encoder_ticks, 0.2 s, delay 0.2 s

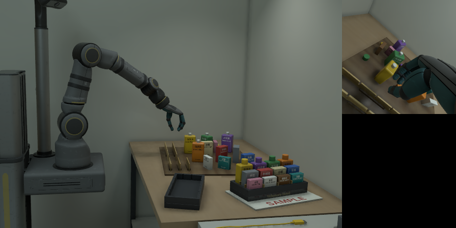R joints -9 6 17 116 -42 28 66, 487 161 123, 6 7 -100, 99 -12 5, 15, tips 13 26 105, 18 53 106, 3 53 106. Torso joints 516. Base. Camera 120 -1564 470, 19 97 -16, 98 -19 2
1941,2111,2237,3364,1573,2368,2795,15,13,26,105,18,53,106,3,53,106,516,0,0,2048

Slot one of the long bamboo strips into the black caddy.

1894,2172,2197,3411,1376,2306,3011,15,13,26,104,18,54,106,3,53,105,516,0,0,2048
